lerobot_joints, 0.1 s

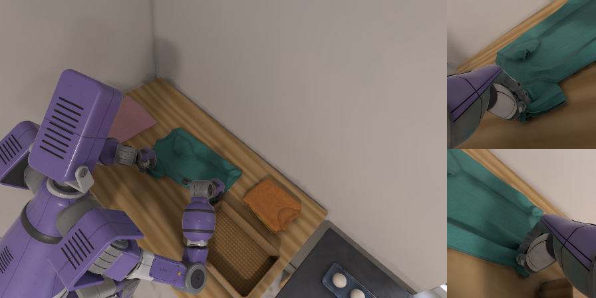R joints 62 35 -35 112 27 -83 36, 546 -155 796, 0 0 -100, 99 10 0, 0, tips 14 46 121, 18 58 125, 4 56 125, -12 52 122. L joints 61 39 -52 135 12 -106 73, 433 134 796, 0 1 -100, -96 -26 -1, 0, tips 16 -52 120, 27 -55 125, 4 -56 125, -13 -50 121. Torso joints 351. Base. Camera 43 -526 1888, 52 37 -77, 70 -70 13
{"right_j1.pos": 62.4, "right_j2.pos": 35.1, "right_j3.pos": -35.2, "right_j4.pos": 111.7, "right_j5.pos": 26.7, "right_j6.pos": -82.6, "right_j7.pos": 35.7, "right_grip.pos": 0, "right_thumb_x.pos": 14.0, "right_thumb_y.pos": 45.8, "right_thumb_z.pos": 120.6, "right_index_x.pos": 17.6, "right_index_y.pos": 58.5, "right_index_z.pos": 124.9, "right_middle_x.pos": 3.9, "right_middle_y.pos": 56.1, "right_middle_z.pos": 124.5, "right_ring_x.pos": -12.4, "right_ring_y.pos": 52.5, "right_ring_z.pos": 121.5, "left_j1.pos": 60.6, "left_j2.pos": 39.1, "left_j3.pos": -51.7, "left_j4.pos": 134.5, "left_j5.pos": 12.1, "left_j6.pos": -105.9, "left_j7.pos": 73.3, "left_grip.pos": 0, "left_thumb_x.pos": 16.2, "left_thumb_y.pos": -51.5, "left_thumb_z.pos": 120.1, "left_index_x.pos": 26.8, "left_index_y.pos": -55.2, "left_index_z.pos": 125.4, "left_middle_x.pos": 4.3, "left_middle_y.pos": -55.7, "left_middle_z.pos": 125.2, "left_ring_x.pos": -12.5, "left_ring_y.pos": -50.5, "left_ring_z.pos": 121.5, "t1.pos": 351.3, "forward.pos": 0.0, "left.pos": 0.0, "turn_left.pos": 0.0}

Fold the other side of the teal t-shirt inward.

{"right_j1.pos": 62.6, "right_j2.pos": 35.0, "right_j3.pos": -35.1, "right_j4.pos": 111.8, "right_j5.pos": 26.9, "right_j6.pos": -83.1, "right_j7.pos": 35.7, "right_grip.pos": 0, "right_thumb_x.pos": 19.5, "right_thumb_y.pos": 69.1, "right_thumb_z.pos": 107.8, "right_index_x.pos": 19.5, "right_index_y.pos": 37.9, "right_index_z.pos": 115.8, "right_middle_x.pos": 4.8, "right_middle_y.pos": 47.7, "right_middle_z.pos": 120.4, "right_ring_x.pos": -12.4, "right_ring_y.pos": 52.4, "right_ring_z.pos": 121.6, "left_j1.pos": 61.7, "left_j2.pos": 38.7, "left_j3.pos": -50.4, "left_j4.pos": 135.1, "left_j5.pos": 14.0, "left_j6.pos": -107.5, "left_j7.pos": 72.8, "left_grip.pos": 0, "left_thumb_x.pos": 19.2, "left_thumb_y.pos": -73.0, "left_thumb_z.pos": 107.6, "left_index_x.pos": 19.4, "left_index_y.pos": -36.7, "left_index_z.pos": 116.4, "left_middle_x.pos": 4.9, "left_middle_y.pos": -45.3, "left_middle_z.pos": 120.4, "left_ring_x.pos": -12.5, "left_ring_y.pos": -50.4, "left_ring_z.pos": 121.4, "t1.pos": 351.2, "forward.pos": -0.1, "left.pos": 0.0, "turn_left.pos": 0.0}
